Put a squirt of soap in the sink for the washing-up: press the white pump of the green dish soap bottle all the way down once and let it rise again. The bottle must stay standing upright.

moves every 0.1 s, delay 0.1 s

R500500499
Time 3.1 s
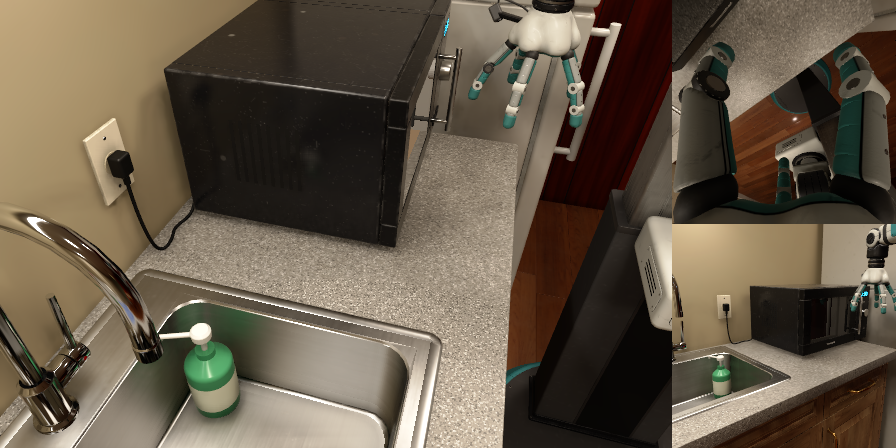C539 R581597454500600500596500471158t500410647i585472647m553573647r447573647l415472647e663526394

Rt500508503i496502502m498497502r503497502l504502502
Rt500537510i482508507m488484507r512485507l518508507
Rt500569507i461516510m475466510r526467510l538517510
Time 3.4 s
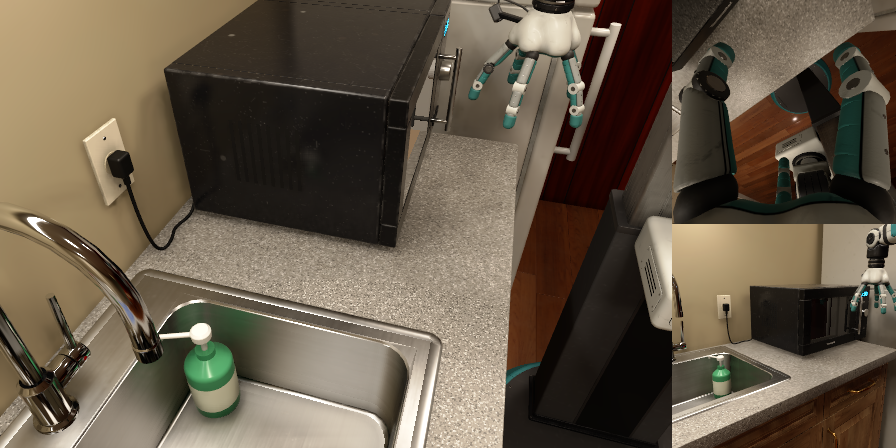C539 R581597454500600500596500471150t500421651i581474649m550569649r450569649l419474649e663526394

Rt500591489i450520507m468456507r533458508l549522507
Rt500578476i455517502m470460502r531461502l544519502
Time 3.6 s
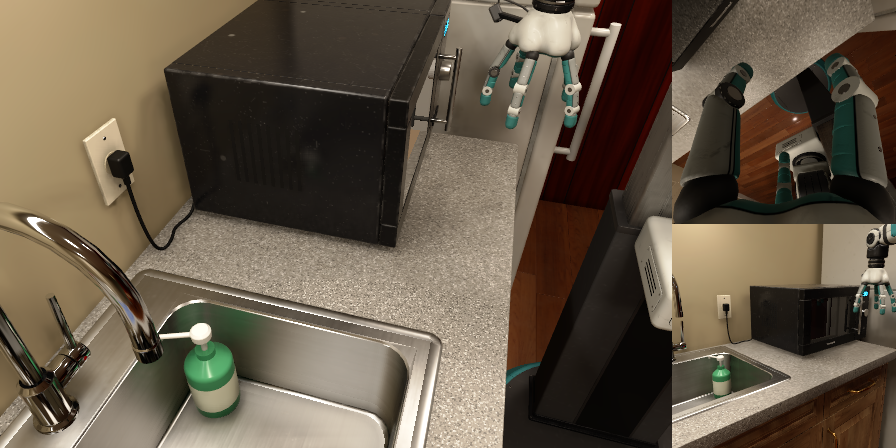C539 R581597454500600500596500471075t500476655i554485656m533545656r468547657l445486656e663526394

Rt500546478i471511499m481475499r520475499l529512499
Rt500518489i494503500m496495500r507492499l506503500
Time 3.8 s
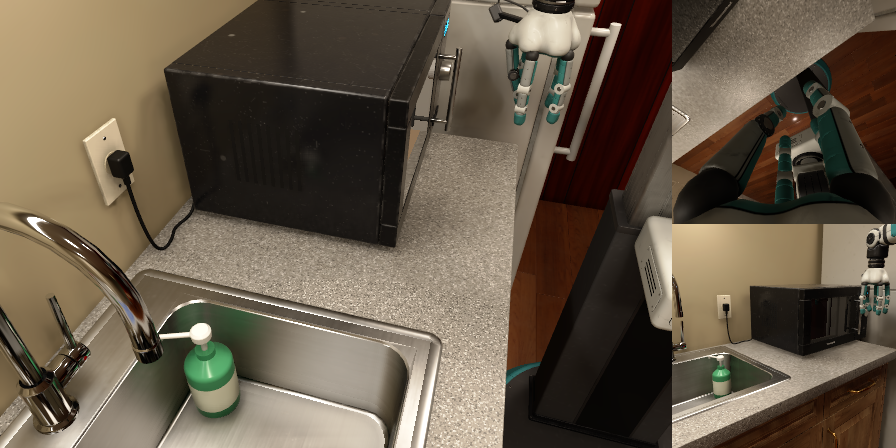C539 R581597454500600500596500471036t500517637i531494656m517525656r484526656l468496656e663526394

Rt500506496i497501499m499498499r501499499l503501499
Rt500496503i493501492m497496492r504492491l507500492
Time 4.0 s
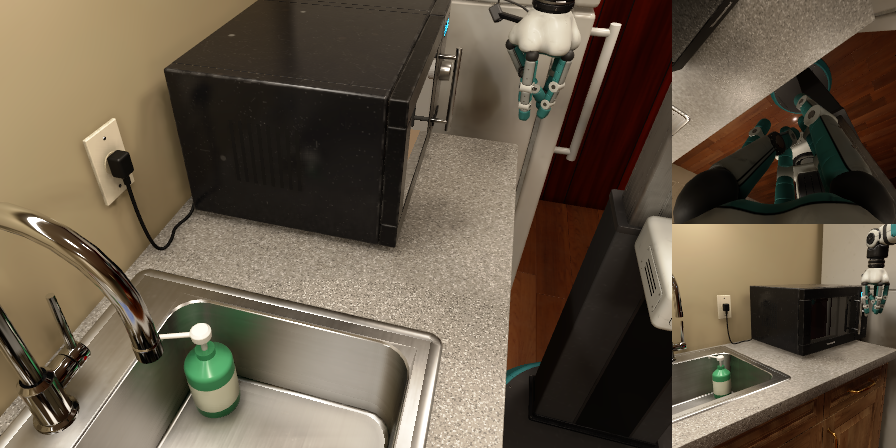C539 R581597454500600500596500471036t500521634i530495656m517524656r486524656l469497656e663526394

Rt500492505i492499473m495493475r502494474l509498473
Rt500482511i497497459m499498458r498499458l504496459
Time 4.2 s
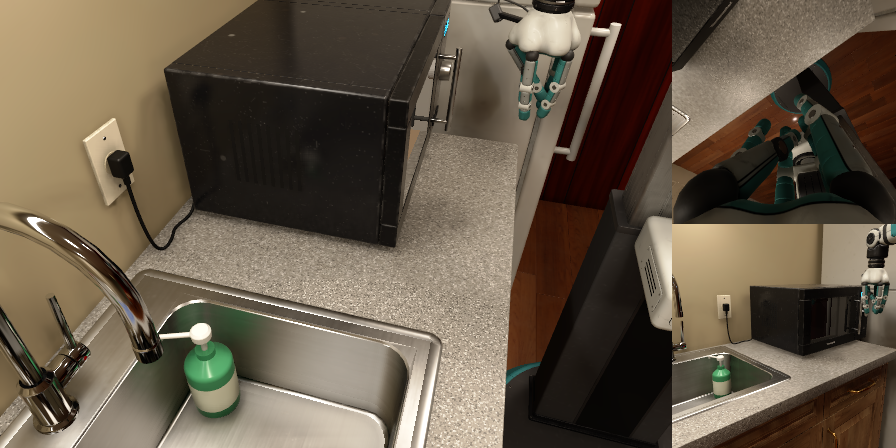C539 R581597454500600500596500471027t500519635i523496652m513519652r489519651l476498652e663526394

Rt500480512i504496464m503504464r497503464l496494464
Rt500484510i508496478m503506475r498505475l492495478
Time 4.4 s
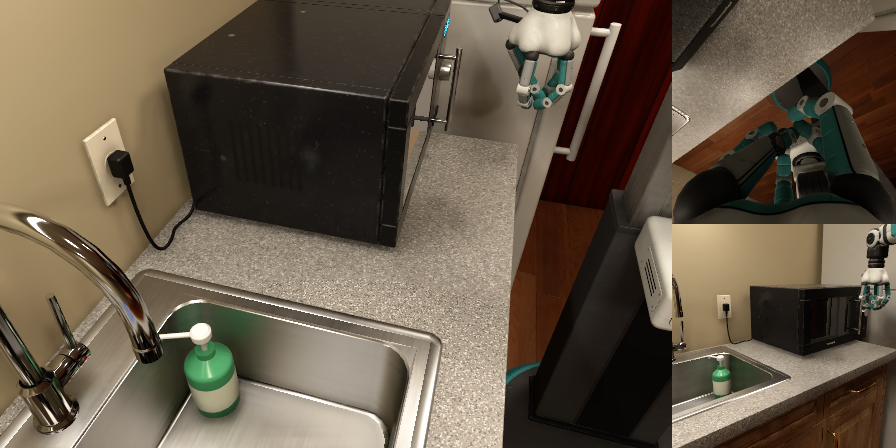C539 R581597454500600500596500471021t500514638i518495624m514515626r486516626l482496624e663526394

Rt500493504i504498491l497498491
Rt500498500i503499496m502503496r497503496l497499497
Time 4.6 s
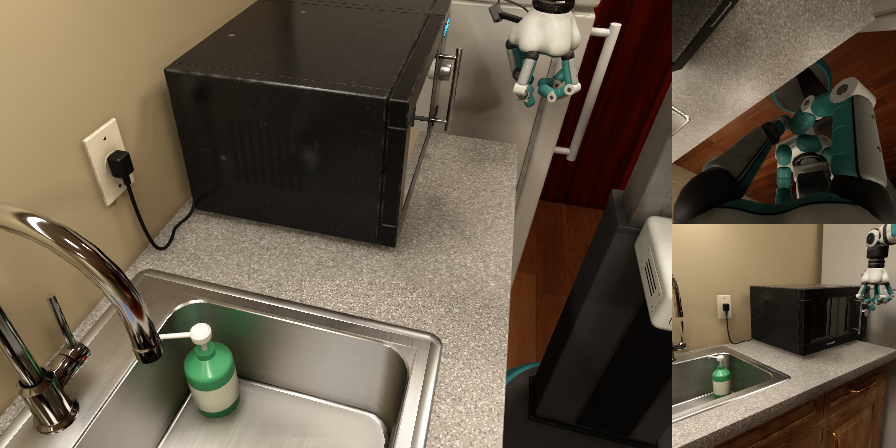C539 R581597454500600500596500471017t500501646i523493611m514520611r486519611l476492611e663526394

Ri502499498l498499498
R498500494500498500500
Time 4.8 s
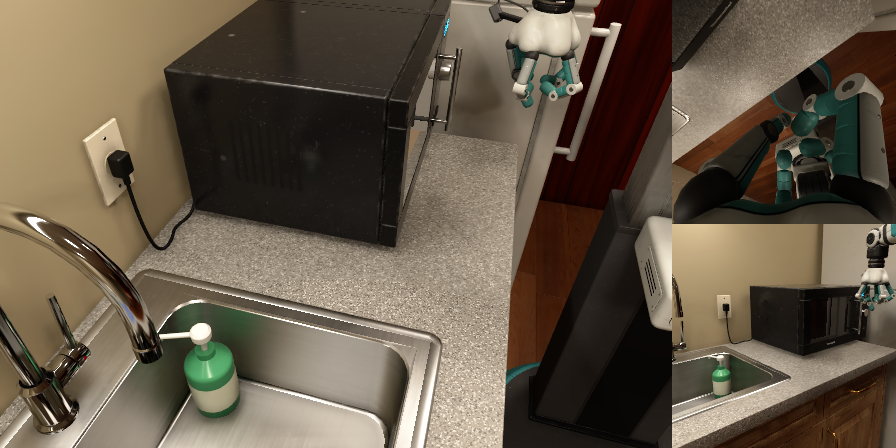C539 R581597454500600500596500471019t500501646i524492609m515521609r485521609l476492609e663526394

R495500484501495501500
R491501473501491501500
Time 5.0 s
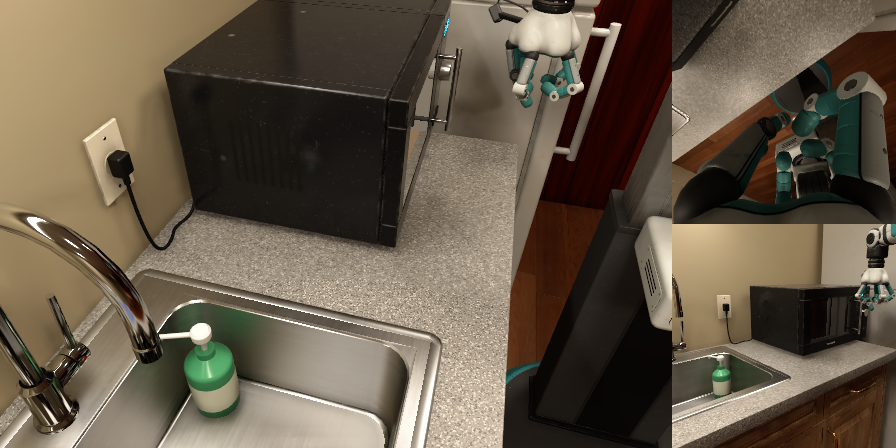C539 R580597451499600500597501475020t500500646i526492608m516522609r484522608l474491608e664526394

R489501464501488502500
R486502457502486502500
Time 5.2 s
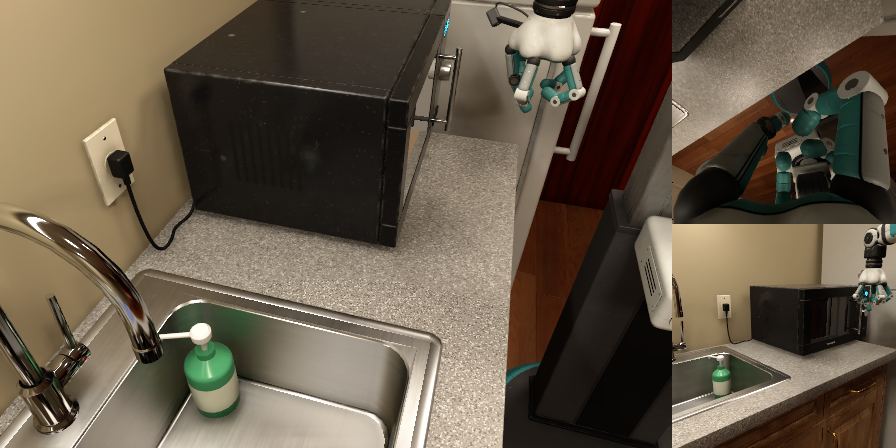C539 R578598443498600501599502483020t500500646i526491608m516522609r484522608l474491608e667526393

R483502453502484503500
R481503451501483503500
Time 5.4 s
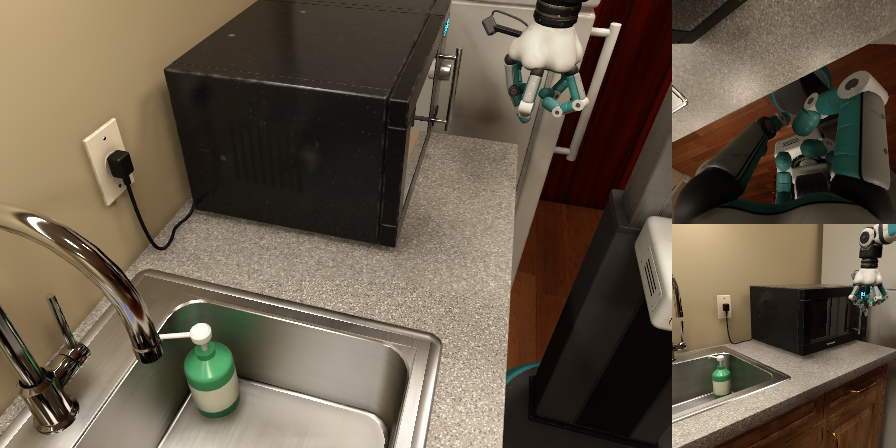C539 R575598436497600503600503492020t500500646i526491608m516522609r484522608l474491608e670526393

R479503451500483503500
R477503452500483503500
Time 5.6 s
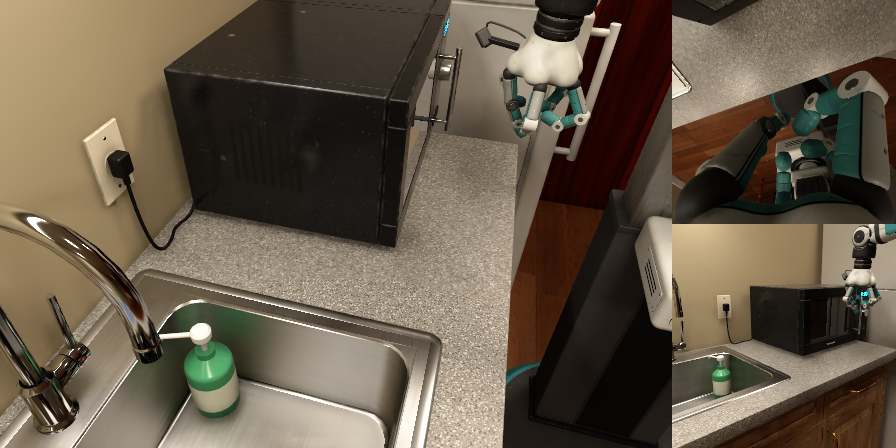C539 R570599423494600503599506508020t500500646i526491608m516522609r484522608l474491608e671527395

R476503453500483503500
R474504454500484504500
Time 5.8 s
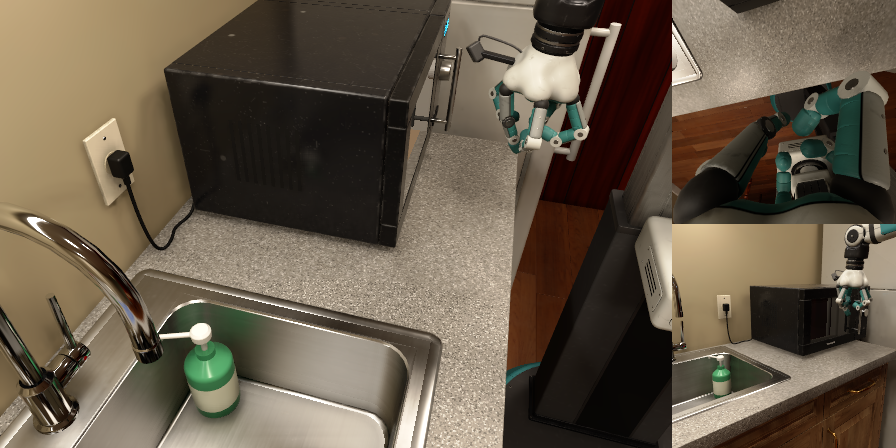C539 R565600412491600503597508521020t500500646i526491608m516522609r484522608l474491608e670526397

R472504455500485504500
R469504457500487504500
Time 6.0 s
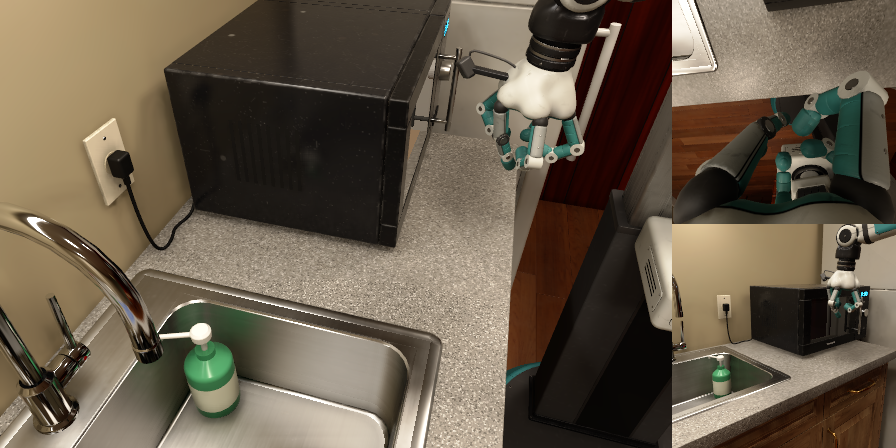C539 R559601403488599502594510532020t500500646i526491608m516522609r484522608l474491608e667526398

R466505459500488503500
R463506462499489503500
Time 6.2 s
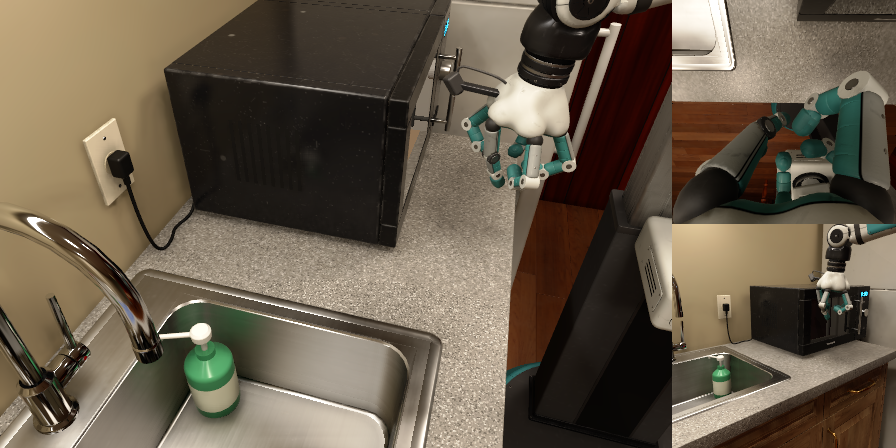C539 R554601396487599502592512538020t500500646i526491608m516522609r484522608l474491608e660525399

R459507465499491504500
R457508470499493504500
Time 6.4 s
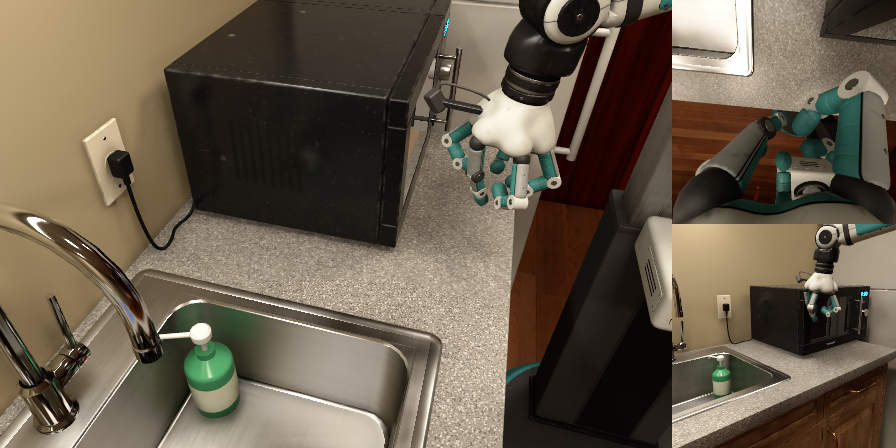C539 R545603388485599501588513545020t500500646i526491608m516522609r484522608l474491608e653525398

R454508475499495504500
R452509480499496504500
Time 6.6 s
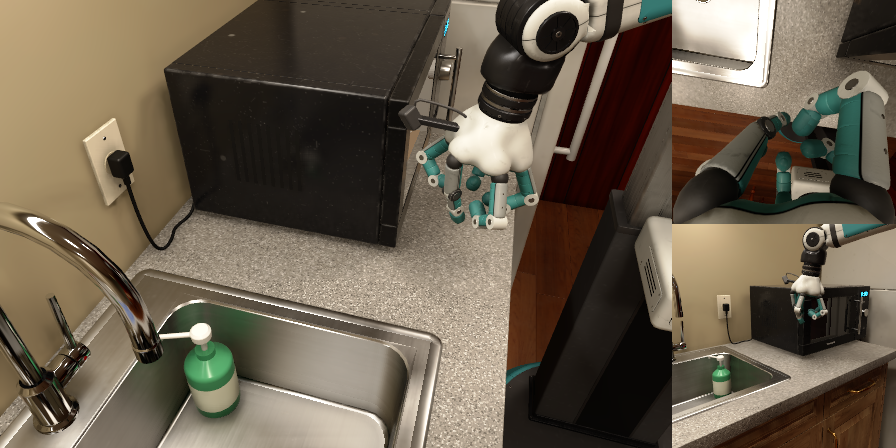C539 R536604381482598500585516550020t500500646i526491608m516522609r484522608l474491608e644526396

R450511485500498504500
R449512490500499504500
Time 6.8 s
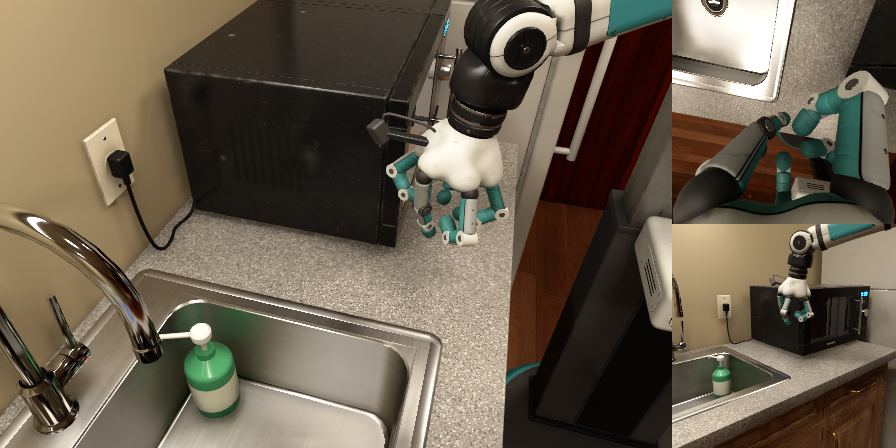C539 R522607376479598499583518552020t500500646i526491608m516522609r484522608l474491608e634528395

R449513494499500504500
R449514499499501504500
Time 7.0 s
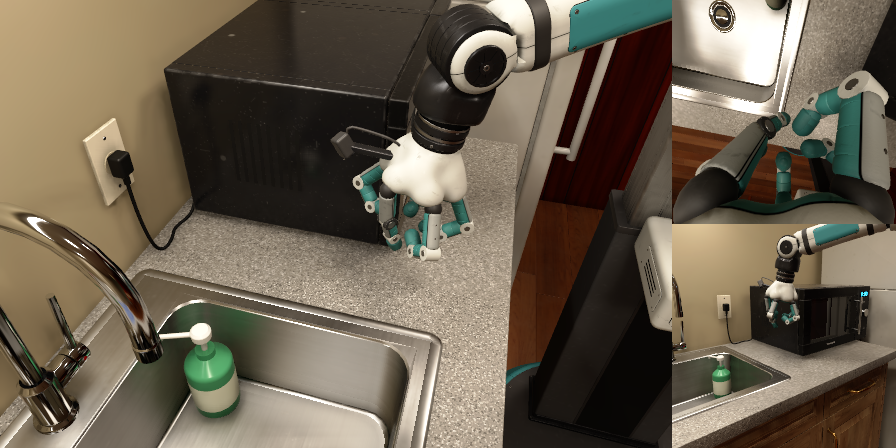C539 R514609375478597499583519552020t500500646i526491608m516522609r484522608l474491608e625532393

R449515502500501504500
R450516504500501505500
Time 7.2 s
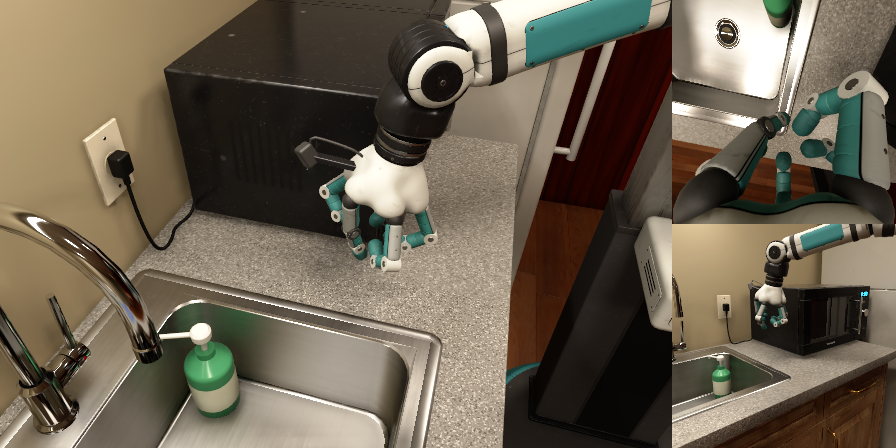C539 R500613375475597499583522552020t500500646i526491608m516522609r484522608l474491608e615536392

R450517505500501505500
R451518506500501504500
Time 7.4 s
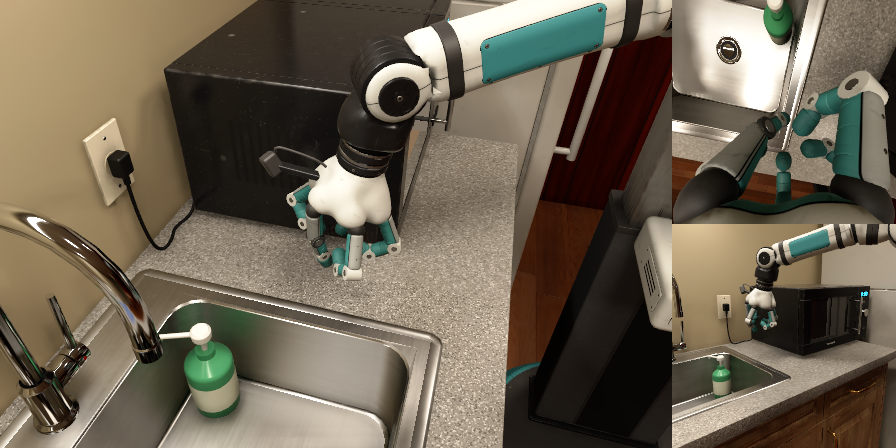C539 R492616375473596499582524551020t500500646i526491608m516522609r484522608l474491608e606541391

R451520505500501504500
R455520504500501504500
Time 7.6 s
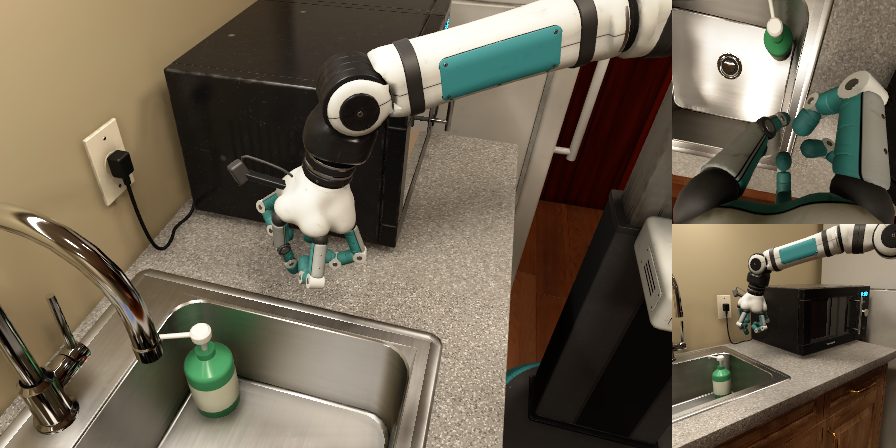C539 R481620376471596499582525551020t500500646i526491608m516522609r484522608l474491608e598549390

R461519504500501504500
R468515503499501504500
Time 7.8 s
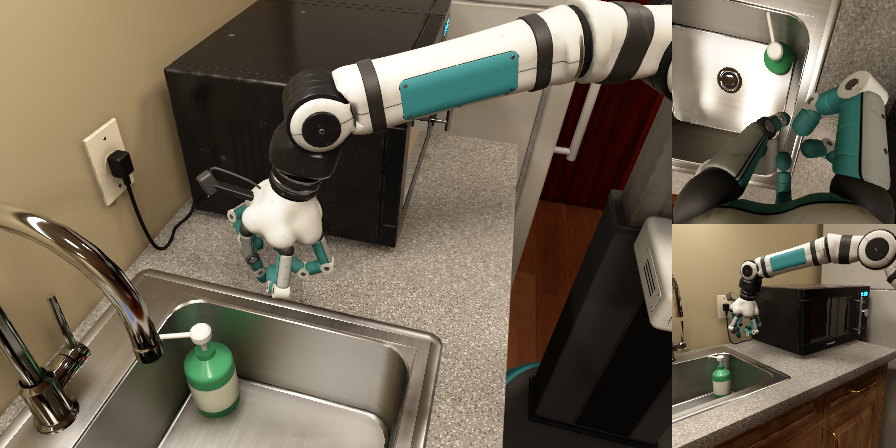C539 R470626376468595500582528551020t500500646i526491608m516522609r484522608l474491608e590556390

R475512502
R482509502500500502500
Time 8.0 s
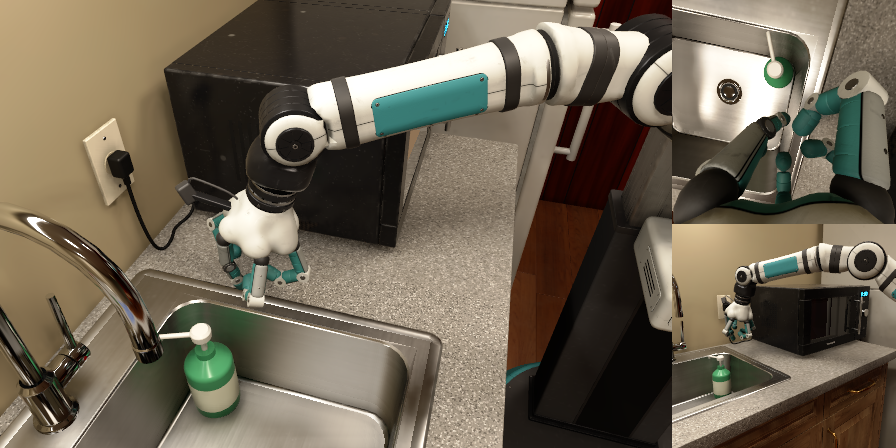C539 R464629377466594499581529550020t500500646i526491608m516522609r484522608l474491608e586562390

R488506501
R494502500
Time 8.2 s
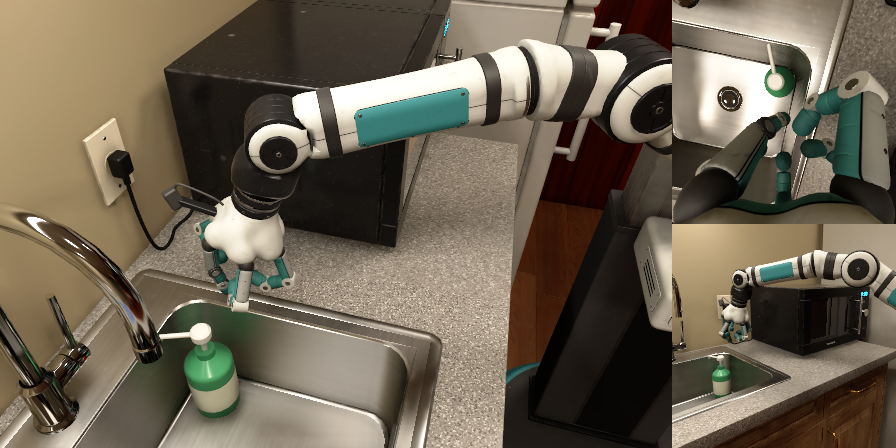C539 R461630377466594499581530550020t500500646i526491608m516522609r484522608l474491608e583565390

R499500500500500501500
R501499501
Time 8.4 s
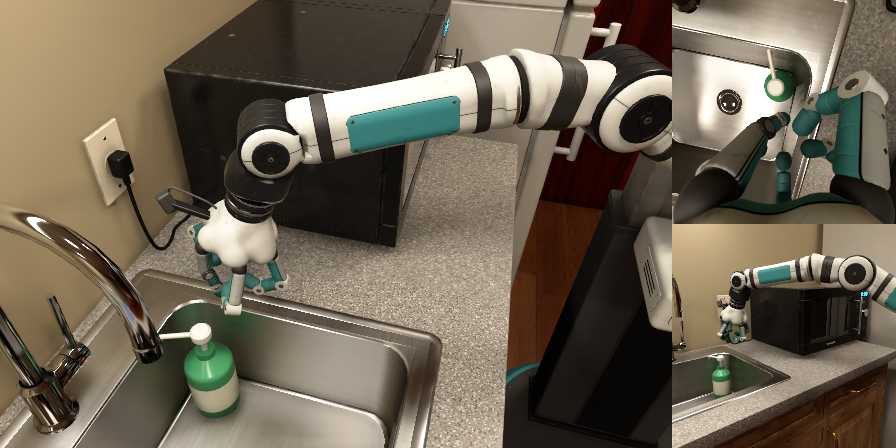C539 R460631377465594499581530550020t500500646i526491608m516522609r484522608l474491608e583566390

hold
hold
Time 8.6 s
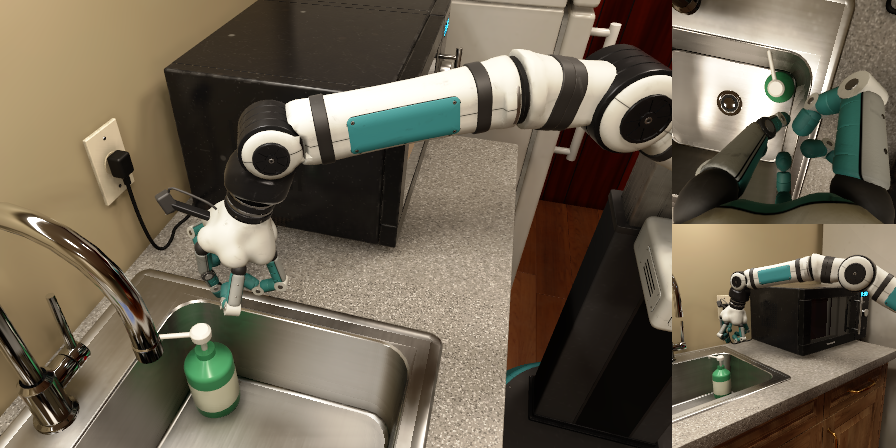C539 R460631377465594499581530550020t500500646i526491608m516522609r484522608l474491608e583566390

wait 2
R502497501
hold
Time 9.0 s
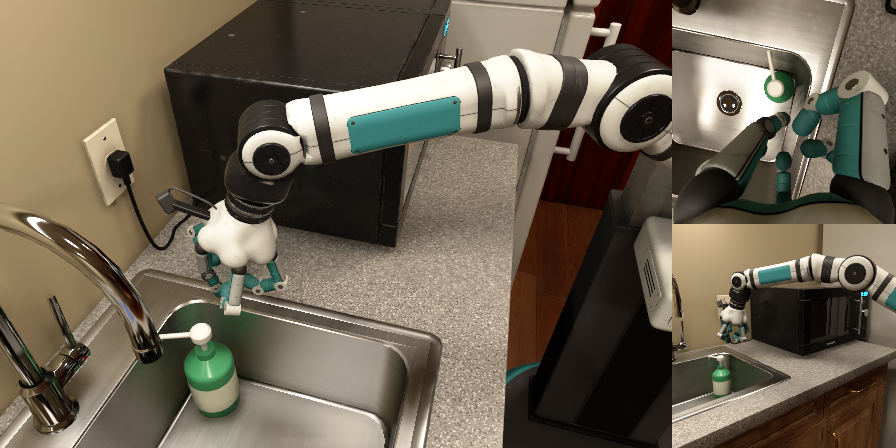C539 R460631377465594499581531550020t500500646i526491608m516522609r484522608l474491608e583565390

hold
R501499500
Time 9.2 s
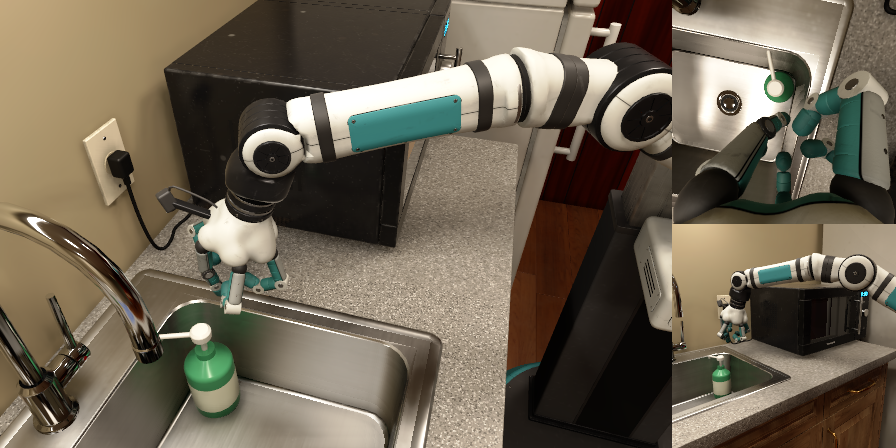C539 R460630377465594499581531550020t500500646i526491608m516522609r484522608l474491608e583565390

hold
R500499500
R496501498
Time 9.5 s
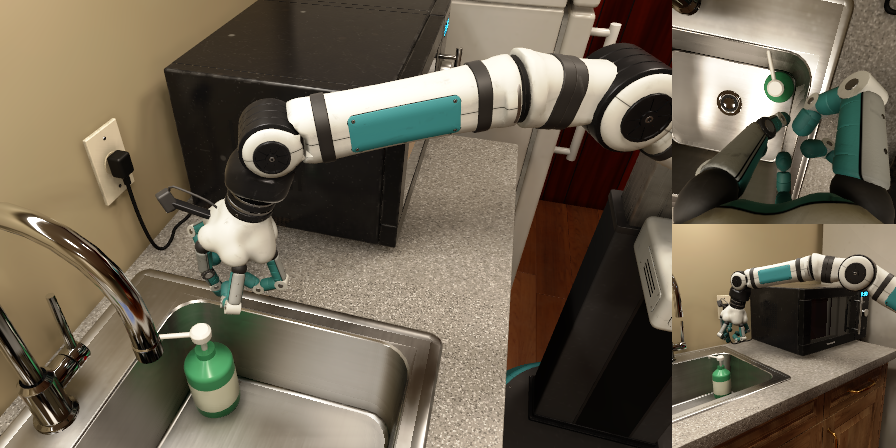C539 R460631377465594499581531550020t500500646i526491608m516522609r484522608l474491608e583566390

R491504496
R486509494
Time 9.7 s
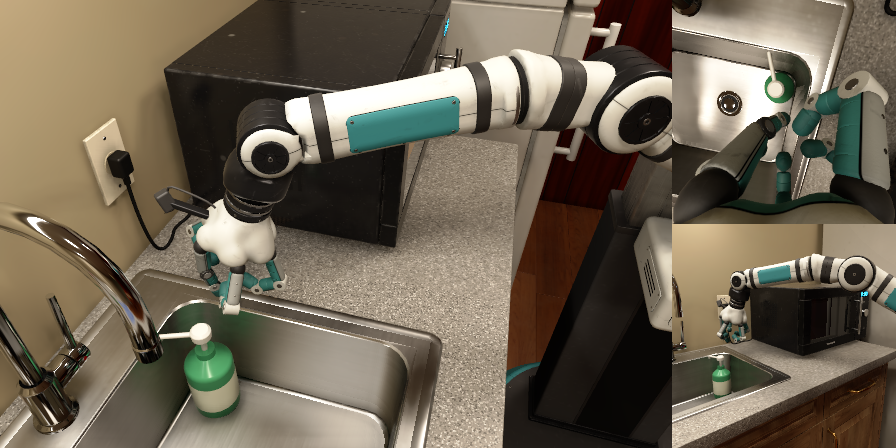C539 R459631376465594499581530550020t500500646i526491608m516522609r484522608l474491608e581569389

R483513493
R485517494
